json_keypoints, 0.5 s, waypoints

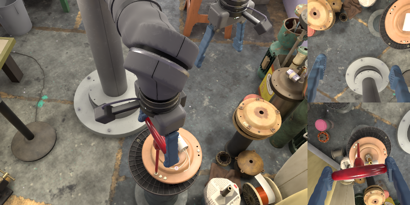R 661 -236 832, -3 2 -100, -98 20 3, 103. L 562 73 807, 0 0 -100, -23 -97 0, 124. Camera 833 -390 1316, -42 35 -83, 64 77 0
{"right": {"points": [663.9, -237.8, 951.7, 721.1, -247.8, 830.0, 600.7, -223.7, 833.5]}, "left": {"points": [562.2, 72.8, 927.3, 545.5, 2.7, 807.3, 578.9, 142.8, 807.3]}}

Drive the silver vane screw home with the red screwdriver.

{"right": {"points": [663.0, -236.8, 959.3, 717.6, -240.2, 838.4, 604.9, -230.1, 840.2]}, "left": {"points": [562.4, 72.7, 927.2, 545.7, 2.6, 807.2, 579.0, 142.7, 807.2]}}
